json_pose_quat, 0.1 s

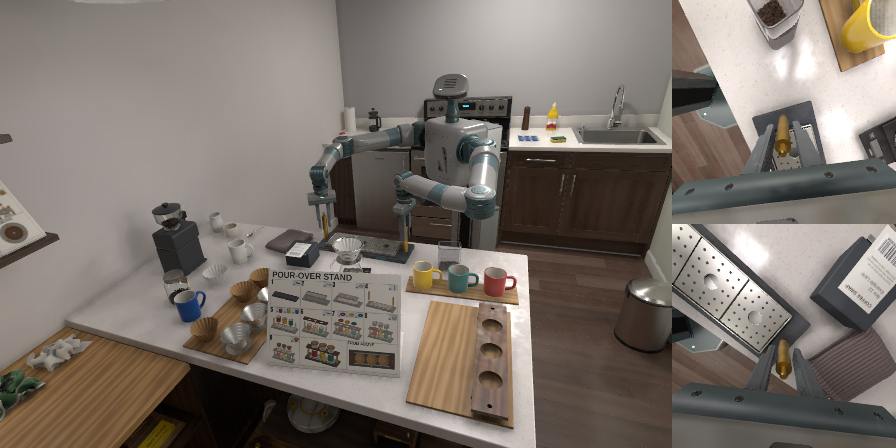R 729 -64 102, 0 0 -100, 96 -27 0, 33. L 466 235 100, 0 0 -100, 83 55 0, 33. Base. Camera 1239 1510 923, -30 -84 -45, -92 38 -10
{"right": {"position": [0.729, -0.064, 0.102], "rotation": [0.002, 0.797, 0.604, 0.000], "gripper": 0.033}, "left": {"position": [0.466, 0.235, 0.100], "rotation": [0.001, -0.473, -0.881, 0.002], "gripper": 0.033}, "base": [0.000, 0.000, 0.000]}

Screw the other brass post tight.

{"right": {"position": [0.729, -0.063, 0.102], "rotation": [0.002, 0.557, 0.831, 0.000]}, "left": {"position": [0.466, 0.234, 0.100], "rotation": [0.000, -0.161, -0.987, 0.003]}}
